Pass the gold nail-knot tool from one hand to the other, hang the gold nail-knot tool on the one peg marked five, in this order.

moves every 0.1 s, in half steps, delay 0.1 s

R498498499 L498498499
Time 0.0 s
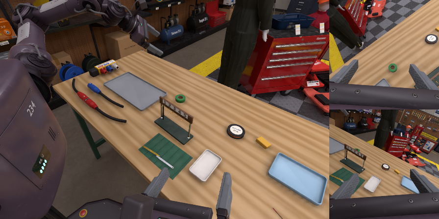C542 R514575293544528586586459469110e443601191 L495570438572562530512532406110e375544430

R498494499 L498494499
R497482496e500484500 L496482498e502484501
R497468496e497468501 L496466498e500466500
R496456498e503456499 L496454498e504458502
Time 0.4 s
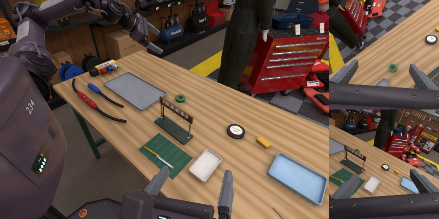C542 R515573293543528586586459469110e443600190 L495567438572563530512532406110e375543430

R496450498e508452497 L496450498e507462503
R498454499e505454498 L499454497e507464503
R500458500e503456499 L498458499e505462503
R498458499e500458500 L498458499e502460501
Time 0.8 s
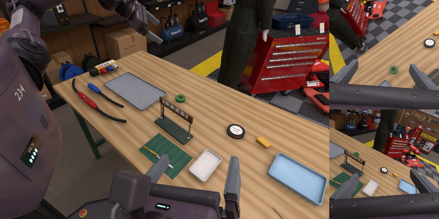C542 R514562293543528586586459470110e444590190 L495557438572563530512532406110e375534430

R497456496e500458500 L496456498e502458501
R496458498e500458500 L496456498e502458501
R496462498e498460499 L496460498e502460501
R498472499e492468503 L498472499e498462499
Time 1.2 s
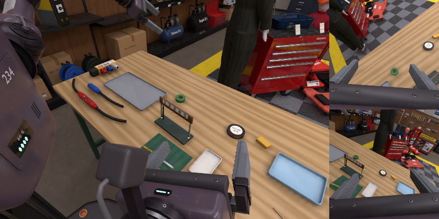C542 R514554293544528586586459469110e444580190 L495549438572562530512532406110e375524430

R498486499 L498488499e498476499
hold
hold
hold
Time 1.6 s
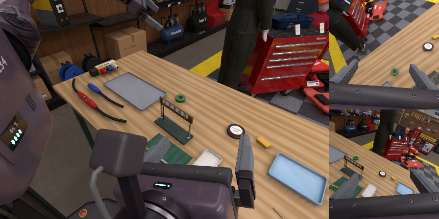C542 R514551293543528586586459469110e443576191 L495545438572562530512532406110e375519430

hold
R494514504501496503500 L494516481499504502500
R488530512500494504500 L491540464496510503500
R485542517499492506500 L487558449496514505500
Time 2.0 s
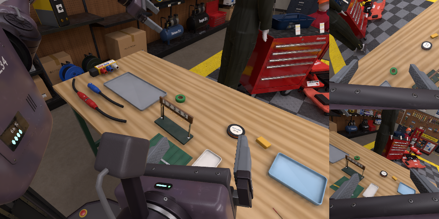C542 R514553294541528587587461471110e443577191 L495548435572563528510531405110e374519430

R483550521498488508500 L484570441495516506500
R483558525499486511500 L485578435494518508500
R482564529498486513500 L484580432493518510500
R480568528498486513500 L485582430491520509500
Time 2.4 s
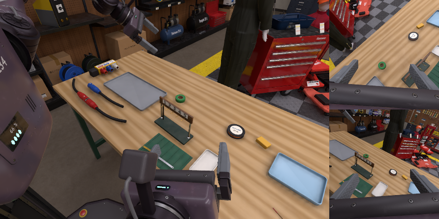C542 R511565300531532590592467480110e442578191 L492565422571568517496527404110e370518427

R479566530499486511500 L485584430492520507460
R479566530499486511500 L481582433494520508460
R478566527498484513500 L481580433494520508460
R478566527498484513500 L482580431492518507500
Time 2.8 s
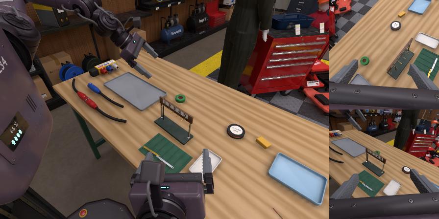C542 R506580306518535592596475490110e443579192 L489584407568573502480521404109e371518428

R480564528499486511500 L485582430492518507460
R480564528499486511500 L484582432494520508460
R480566528498486513500e519528529 L481580433494520508460
R479566530498486513500e519530534 L481580433492518507469
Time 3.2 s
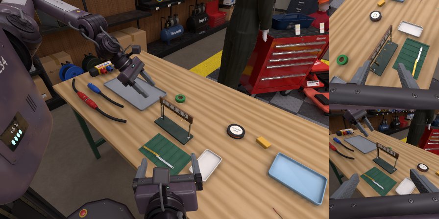C542 R502595313504537593599484502110e446583196 L486602392562577489465514407052e378522432

R477566529499484511500e522526533 L482580431492518507500
R479564525497484510500e522524533 L481580433494520508500
R481560524497486510500 L481580433494518508500
R482554523497488510500 L482574436492516507500
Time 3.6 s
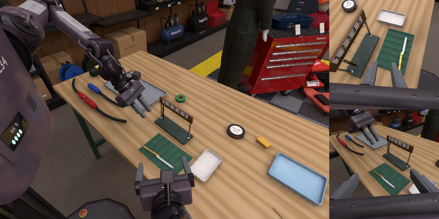C542 R498610320490537592599493514110e450589203 L482621377555580476451507413028e387533436

R485544517498490508500 L483568443494516508500
R489532513499494506500 L486552455495514506500
R491522509500496504500 L488534470496508503500
R494512504 L492516485499504502500
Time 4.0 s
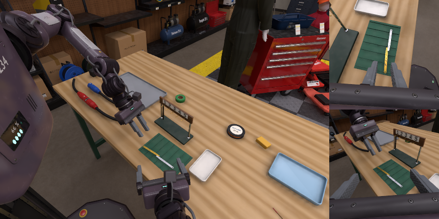C542 R496620324482537591598499520110e454592209 L479634366548581466442500418028e395546437

hold
hold
hold
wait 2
R497496496
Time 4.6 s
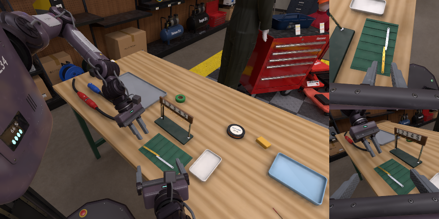C542 R495621324481537591598500521110e454593210 L479636365547581466441500419028e396548437

L497498496
hold
L498498499
hold
L498500499500500500495
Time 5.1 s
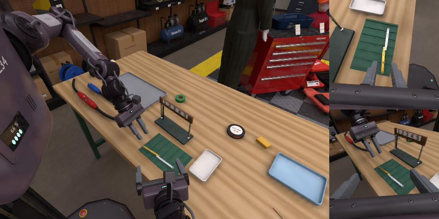C542 R495620324481537591598500521110e454593209 L479636365547581466441500419028e396548437

L502516496
L505534494
L509546491
L511554492501498498495
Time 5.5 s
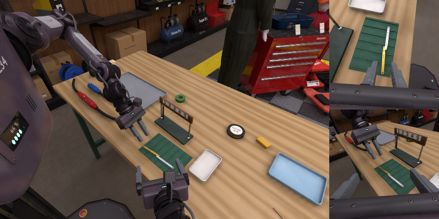C542 R495620324481537591598500521110e454593209 L480639364547581466441499419023e398551437

L509552491
L506544492500500500496
L504530495
L502522496
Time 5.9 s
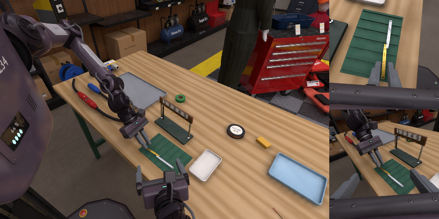C542 R495620324481537591598500521110e454593209 L482651363547581466442500419014e401560435

L499514497
L499508497
hold
hold
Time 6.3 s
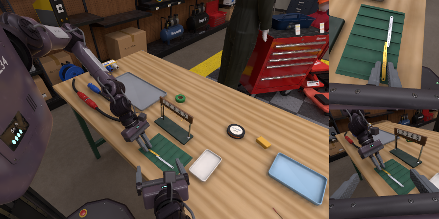C542 R495620324481537591598500521110e454593209 L483655362547581466442500419014e402563434

L500498500501500498496
hold
L498498499500500500496
hold
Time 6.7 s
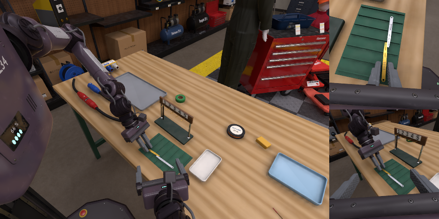C542 R495620324481537591598500521110e454593209 L483655362548581466442500419014e402563434

L498498499
L498500499500500500497
hold
hold
L498498499
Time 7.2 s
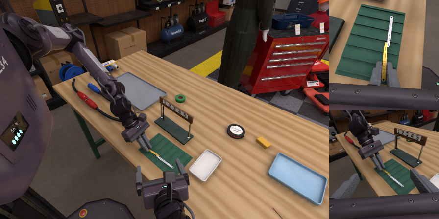C542 R495620324481537591598500521110e454593209 L483655362547581466442500419010e402563434

hold
hold
hold
L498498499500500500497
hold
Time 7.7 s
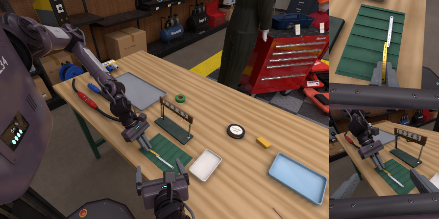C542 R495620324481537591598500521110e454593209 L483655362547581466442500419007e402563434

hold
R496496503499502497500 L498486499
R495492506497506496500 L498470499500498500500
R491488509496510494500 L498460499498496504500
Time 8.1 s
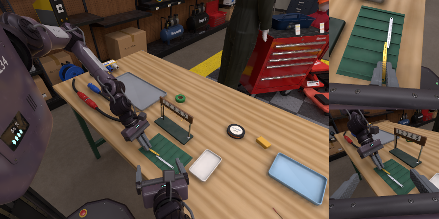C542 R495620324482538591598499520110e454593209 L483652362547581466442500419007e402562434

R491488509495512491500 L498456499495492511500
R490486511495512491500 L502452496490488515500
R489482513495514491500 L504452497488484521500
R489482514494514490500 L503454499486480524500
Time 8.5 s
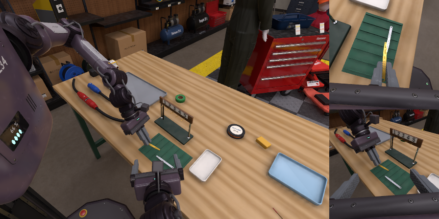C542 R493617327493542591599493511110e450593208 L483643362543583465449490415007e402558436

R489482517494514488500 L503454499485478526500
R488482516494516488500 L504452497485478526500e526494501
R488482516494516490500 L504452495485478526500
R488482516494516490500 L503456495485480526500
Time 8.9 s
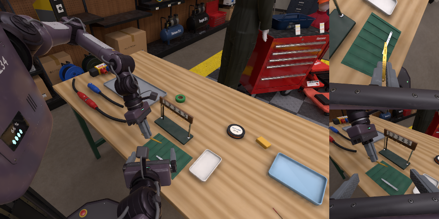C542 R491614331507546588599486500110e447594207 L484632362532586461467472410007e406556436

R488482516494516488500 L504460497485480526500
R487482514494516488500 L504466497485478526500
R487480514494516488500 L504470495482478527500
R487480514494516488500 L504476495483478525500
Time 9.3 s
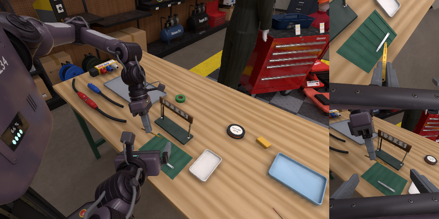C542 R489610335522549584597477488110e443597209 L485624361521587455489456411007e411556436

R488480516494516488460 L504480495485480526500
R489480514494516488460 L504482495485480526500
R489480514494516490460e488514521 L506484496485478526500
R489480514494514490460e512504512 L506482496485478526500
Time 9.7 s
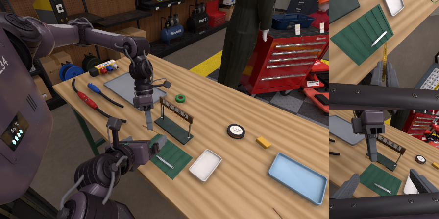C542 R487605338536550578592468478100e439601214 L487620361512584447514446417007e415557435

R488480516496514489460e567484499 L505482494486480524500
R488482521498512490460e616462499 L505484494486482524500
R496492513496510494460e634444507 L507484495486482524500
R502502510495510496500e619444520 L506482496487480523500
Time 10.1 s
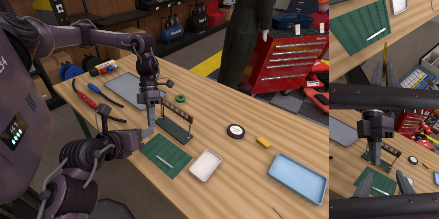C542 R484602342546550573588461471050e453597215 L488617360506580440535442426007e418559434

R503506512497508496500e593454532 L504482495486478524500
R503506517497506496500e567468535 L504480495485478526500
R506510519497504496500e542480532 L504480495483480525500
R508512520e526488524 L507480495484480523500e509496500
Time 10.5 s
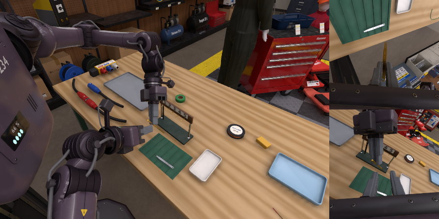C542 R486603345552551569584458467024e475587221 L490613360501573432557444440007e420560433

R511512519e519490516 L507482495486478524500e508490502
R510512516e514492513 L507482495486480524500e507496499
R506510512e508496511 L507482495487482523500
R503508508e507498508 L504484495489484519500
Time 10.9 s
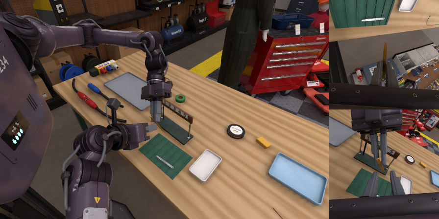C542 R490606351553551568584457467024e480584226 L492609359499564423577452459007e421559433

R504506506e506496505 L502488496491488514500
L502494496497494507500
L499498497499498502500
R497500496 L497498496
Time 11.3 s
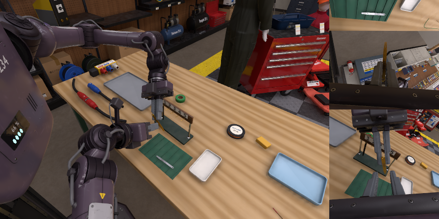C542 R491607352553551568584457467024e482583227 L493607359499560420584457467007e421559433

hold
hold
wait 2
R495500497 L497500496
hold
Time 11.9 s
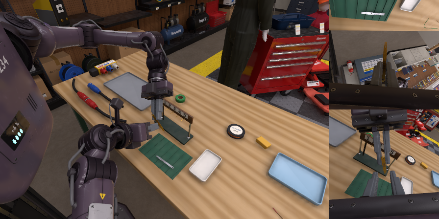C542 R491607352553551568584457467024e482583227 L493607359500560420584457467007e420559433

hold
L497498496
hold
R500502500
R506508505e510492507
R512514512500498500500e514488511
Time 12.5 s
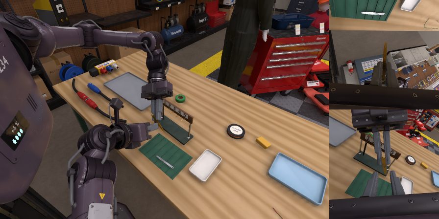C542 R491607352553551568584457467024e482583228 L493607359500560420584457467007e420559433

R517516519498498499500
R519518520498498499495 L499498497
R515516519
R511512514
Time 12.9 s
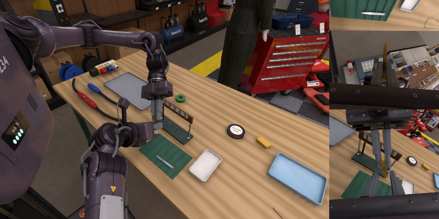C542 R495611356552551568584456468024e484582231 L493607359500560420584457467007e420559433

R506508510
R505506504
R500502500501500498496
hold
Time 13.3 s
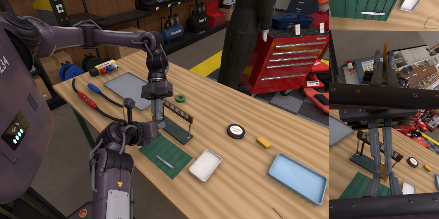C542 R497613359552551568584456468019e484583233 L493607359500560420584457467007e420559433

hold
R498498499500500500495
hold
R497498496500500500497
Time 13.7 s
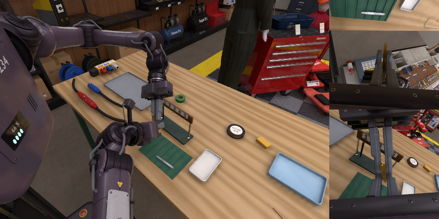C542 R497613360552551568584456468010e484583233 L493607359500560420584457467007e420559433

hold
R497498496500500500497
hold
R496500498
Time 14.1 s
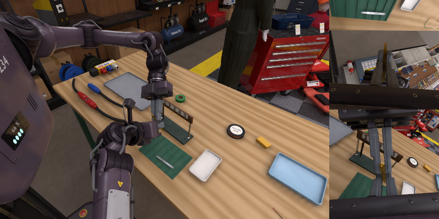C542 R497613359552551568584456468008e484583233 L493607359500560420584457467007e420559433

hold
hold
L499498497500500500521
hold
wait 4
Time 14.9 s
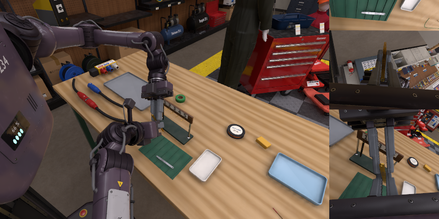C542 R497613360552551568584456468007e484583233 L493607359499560420584457467012e421559433

hold
hold
L497490510
R499500497502502501500 L497480525
R504508502502506505500 L494474539e491472509
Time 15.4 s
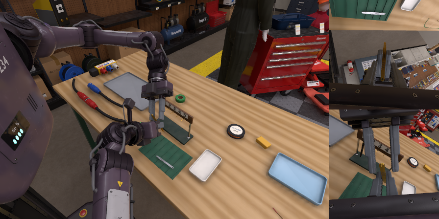C542 R497613360552551568584456468007e484583233 L493606360499560420584457467028e420559433

R510518507503512512500 L489474550e486466511
R516528512505518518500 L481474562e480460513
R519534516505522522500 L474476572e476454513
R521536517506524525500 L471480577e474458507
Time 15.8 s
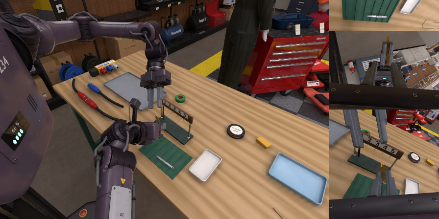C542 R500618362554554565584464460007e482587236 L491601371499560420584457467028e416551436

R523538518506524525500 L469484578e481464506
R525540521507524526500 L470486572e486470502
R527540522508526524500 L473488560e494476504
R530538526507524523500 L480490546e500478500
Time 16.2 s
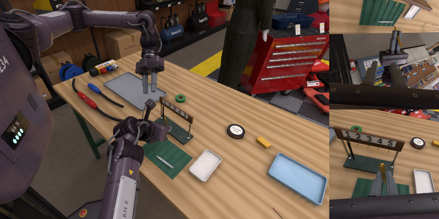C542 R504625366554561558581480446007e475595244 L485597387500560420584457468028e410543438

R529536527506520521500 L485492531e504482500
R524530523504516515500 L491496514e506488501
R519520516502510510500
R508510506502506505500
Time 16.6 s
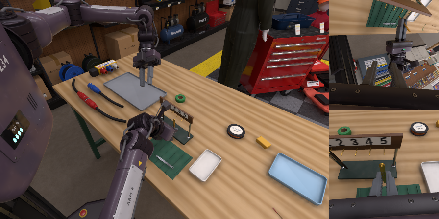C542 R512635373552568551572497430007e470600255 L482596397500559420584457468028e409539438

hold
R497498496500500500500
hold
hold
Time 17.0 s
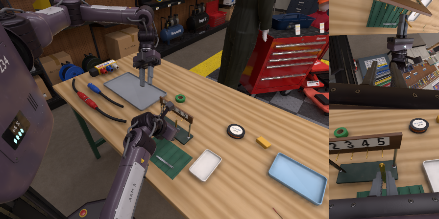C542 R513636374552569550570500429007e469600257 L481596397499560420584457467028e409539438

hold
hold
R499496497
R501496498
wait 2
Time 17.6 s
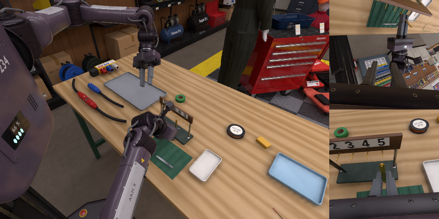C542 R513636374552569550570500429007e469600257 L482596397499560420584457467028e409539438

hold
R502506501
R506514505
R509518509
R509518509500498500500
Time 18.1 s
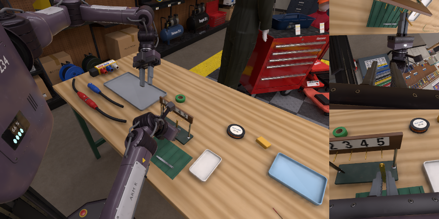C542 R514637374552569550570500429007e469600258 L481596397499560420584457467028e409539438

R510514507
R508508506
R505502504
R502498501
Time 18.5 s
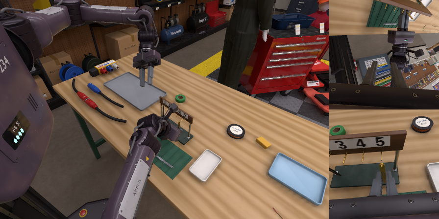C542 R516641377551569551571500429007e470600260 L482596397499560420584457467028e409539438

hold
R499498497
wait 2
R502500501
R503500504
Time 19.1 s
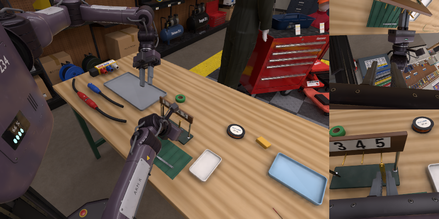C542 R517642378551569551571500429007e470600261 L482596397499560420584457467028e409539438

R505500504
R505500503
R505498504
R505498504
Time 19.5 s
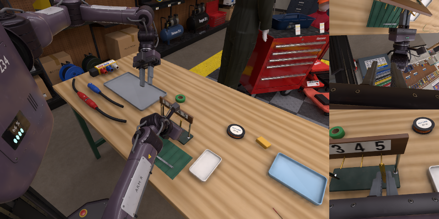C542 R519642379551569551571500429007e470599262 L482596397499560420584457467028e409539438

R506500505
R508500506
R506500505
R504500502
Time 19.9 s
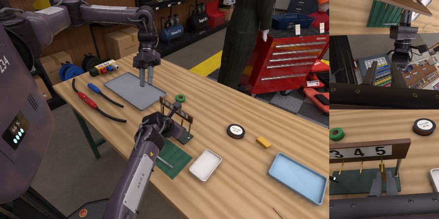C542 R520642380551569551571500429007e470598265 L482596397499560420584457467028e409539438

hold
hold
R499498497
hold
R498498499501500498509
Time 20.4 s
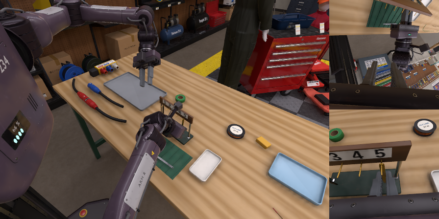C542 R521643381551569551571500429007e470598265 L481596397499560420584457467028e409539438

hold
R499498497500500500500
hold
hold
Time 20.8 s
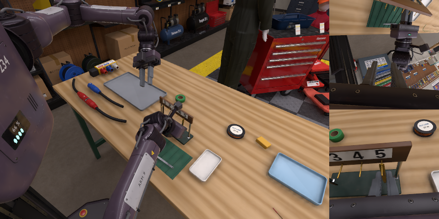C542 R521642381551569551571499429016e471598265 L482596397499560420584457467028e409539438

hold
R497498496
R490494488
R481490480
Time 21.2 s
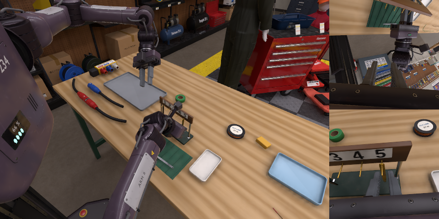C542 R521642381551569551571500429016e471598265 L482596397499560420584457467028e409539438

R473482473 L497498496
R467474468500500500534e490510471
R462462464e487512467
R461452461
